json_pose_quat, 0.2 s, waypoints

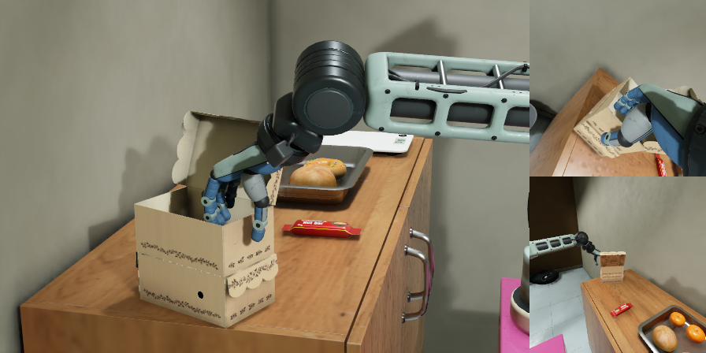R 697 425 125, 7 -8 -99, 96 -25 9, 45, tips 13 11 105, 17 68 106, 3 68 105, -10 68 103, -23 71 92. Camera 405 1366 462, 25 -93 -27, -97 -26 -1
{"arm": {"position": [0.697, 0.425, 0.125], "rotation": [0.053, 0.792, 0.608, 0.003], "gripper": 0.045, "thumb": [0.013, 0.011, 0.105], "index": [0.017, 0.068, 0.106], "middle": [0.003, 0.068, 0.105], "ring": [-0.010, 0.068, 0.103], "little": [-0.023, 0.071, 0.092]}}

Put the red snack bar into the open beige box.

{"arm": {"position": [0.697, 0.425, 0.165], "rotation": [0.055, 0.793, 0.607, 0.004], "gripper": 0.056, "thumb": [0.013, 0.005, 0.105], "index": [0.017, 0.074, 0.105], "middle": [0.003, 0.074, 0.105], "ring": [-0.010, 0.073, 0.102], "little": [-0.023, 0.074, 0.092]}}
